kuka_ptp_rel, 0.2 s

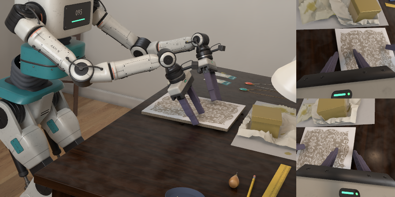R joints 59 4 -40 60 -145 74 35, 701 -31 35, 48 27 -83, 4 -96 -29, 62. L joints 52 19 -20 66 -139 81 13, 700 222 36, 48 -28 -83, -5 -95 30, 62. Torso joints 247. Camera 1155 -1714 676, -35 88 -32, 91 39 10

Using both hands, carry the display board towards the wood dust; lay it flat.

R: PTP_REL {A1 -4.56, A2 3.16, A3 -0.79, A4 11.62, A5 -1.20, A6 4.18, A7 4.82}
R: GRIP(60.0)
L: PTP_REL {A1 -5.77, A2 2.75, A3 0.93, A4 11.22, A5 0.62, A6 3.34, A7 4.11}
L: GRIP(60.0)
